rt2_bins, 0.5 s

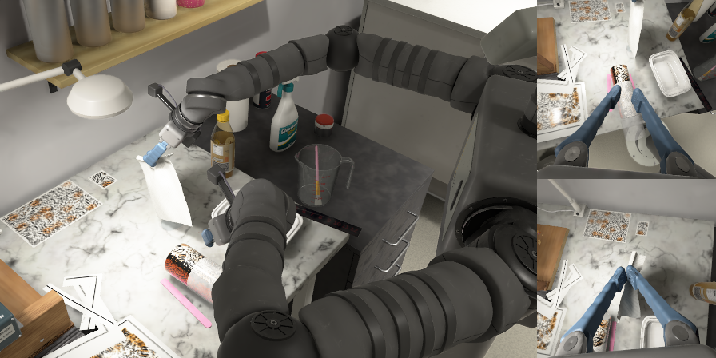R 756 -57 256, 57 2 -82, 2 -100 0, 1. L 501 129 287, 49 -38 -79, -61 -79 0, 22. Camera 201 778 1047, 23 -72 -65, -93 -35 6

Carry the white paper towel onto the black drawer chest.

0 122 132 116 128 110 150 255 128 128 128 128 128 128 210
